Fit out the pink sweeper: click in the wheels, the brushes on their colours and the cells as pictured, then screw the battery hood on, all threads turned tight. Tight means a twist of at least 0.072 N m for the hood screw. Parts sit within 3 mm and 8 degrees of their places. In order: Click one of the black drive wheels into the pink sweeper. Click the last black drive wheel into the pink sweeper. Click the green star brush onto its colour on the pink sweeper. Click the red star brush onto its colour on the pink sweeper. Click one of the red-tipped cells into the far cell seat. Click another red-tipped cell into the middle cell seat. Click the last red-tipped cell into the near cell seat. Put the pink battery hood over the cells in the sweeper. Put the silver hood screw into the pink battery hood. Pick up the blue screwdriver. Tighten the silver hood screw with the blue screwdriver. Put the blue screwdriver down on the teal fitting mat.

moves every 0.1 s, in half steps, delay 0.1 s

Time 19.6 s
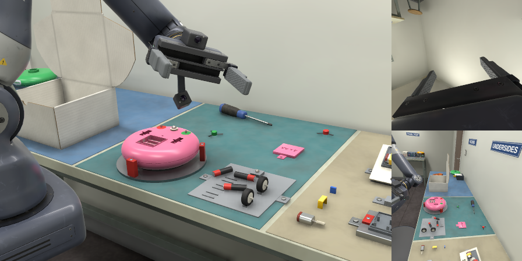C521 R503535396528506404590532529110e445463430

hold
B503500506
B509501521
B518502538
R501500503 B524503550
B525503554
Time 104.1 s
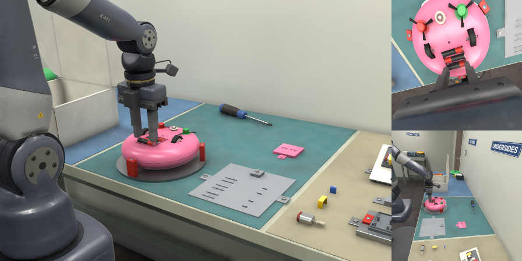C521 R467593487500600501581500442034e426484434

hold
R501500498
R501504498
R501510498
R500512500
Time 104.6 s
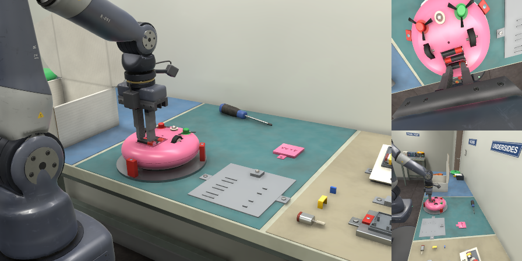C521 R467594487500600501581500442022e426484434

R500512500
R500514500
R499516497
R499516497
R499520497499500502500
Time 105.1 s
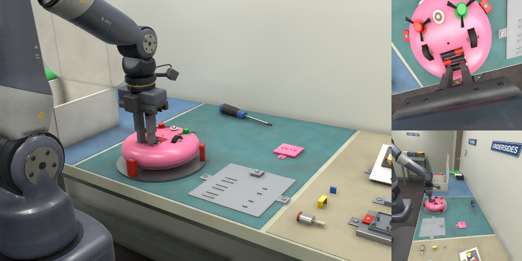C521 R467596487500600501581500442022e427485435

R499524497
R502500501500500500500
R500500500
hold
hold
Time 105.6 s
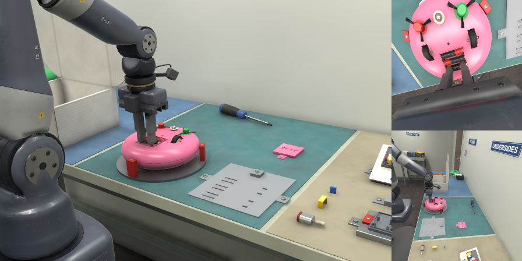C521 R467596487501600501581500442022e427485435

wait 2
R512482500499500502500
R526466503501504503500
R548464509507526495500
R569472512511548488540
R575482513517560487540
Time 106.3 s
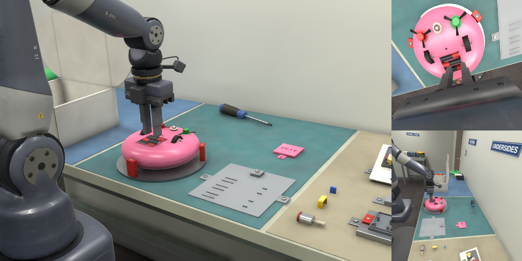C521 R473590488501600502576501436022e427485434

R571490513519566488540
R565494512519566490540
R565498512520566493532
R560502512520566498500
R556502511521566500500
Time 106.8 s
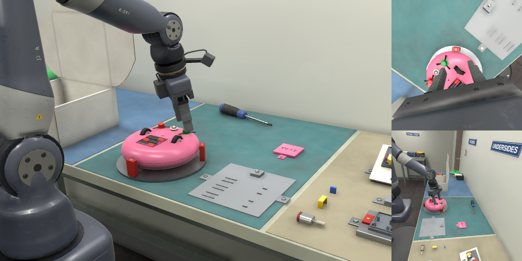C521 R493588492517597514521511403063e432485437

R556502511522564501500
R555504509521564503500
R555506509521566508500
R552506509519566511500
R552506509516566512500
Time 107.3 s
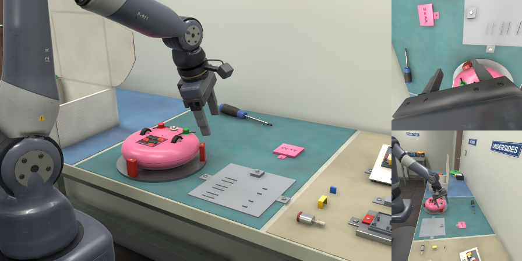C521 R508589495524595520460529413073e440487441

R554508510515566513500
R552508509514566515500
R552510509514566515500
R552510509512564516500
R555512509510566519500
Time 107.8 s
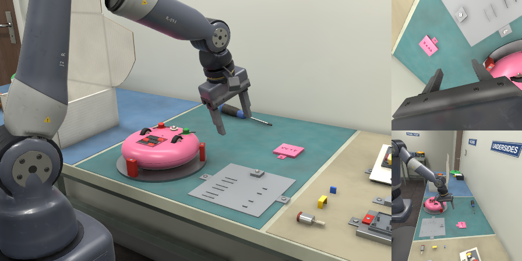C521 R523591498523596518414529458073e452492448

R555512509507566520500
R557514510504566521500
R557516510501566522500
R558520511498566520500
R560524512493564519500
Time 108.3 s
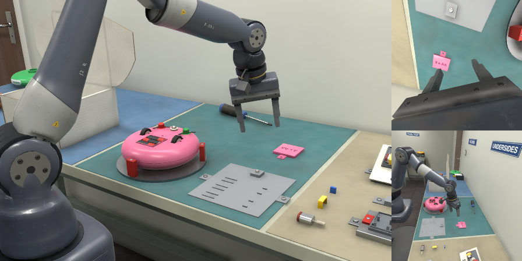C521 R539595501513599510402511518073e468503456

R558526511493558519500
R553528508494548515500
R543528506494536510500
R529526505495520504500
R515522502
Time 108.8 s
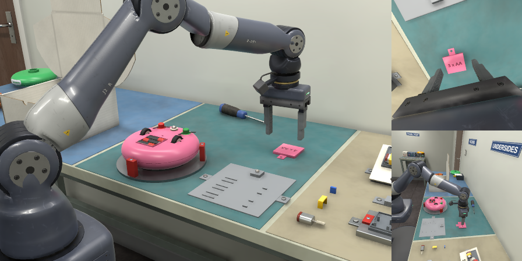C521 R552602503501600501418501558073e482517462

R504512500500500500500
hold
hold
hold
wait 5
R497496498
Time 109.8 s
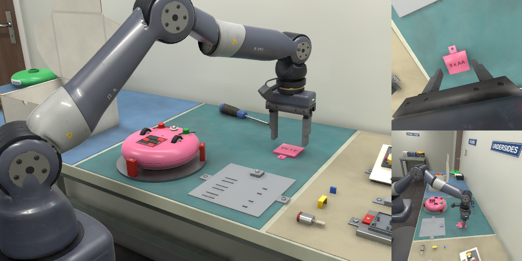C521 R554605503501600500420501560073e484521464

hold
hold
hold
R498510499
R497522498
R497526498
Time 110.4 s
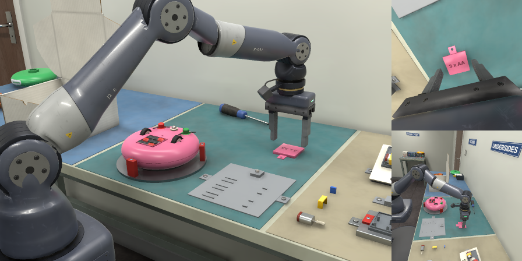C521 R554608503501600500420501560073e484521464

R498524499
R498518499
R498512499
R498504499
hold
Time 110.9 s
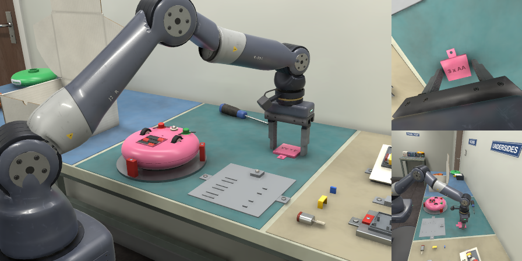C521 R554612503501600500420501560073e485523464

hold
R498498499502500501483
hold
R499498497
hold
hold
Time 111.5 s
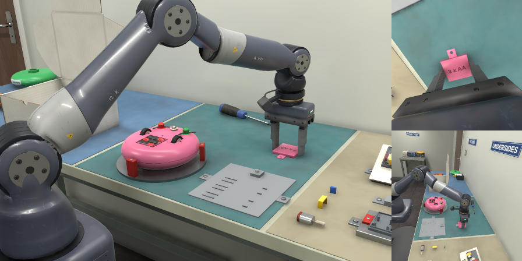C521 R554612503500600501420500560059e485523464

R498498499500500500496
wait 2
R494476499
R486454496501496498500
R469440494505474491500
R451440493507452483500
R442448492508440479500
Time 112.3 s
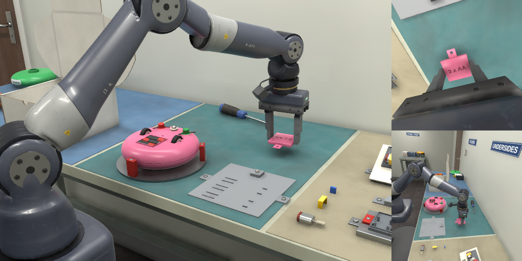C521 R547601502506600504410504543059e476511460

R442460492508436479500
R443466490505434480500
R443470490500434479500
R445476491496434479500
R445480491494434478500
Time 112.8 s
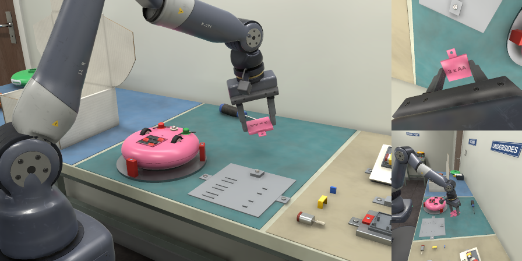C521 R533593501519597514403520490059e462498453

R447482492493436480500
R447482492489436482500
R447484492487434483500
R447486492486432485500
R449488492485434487500
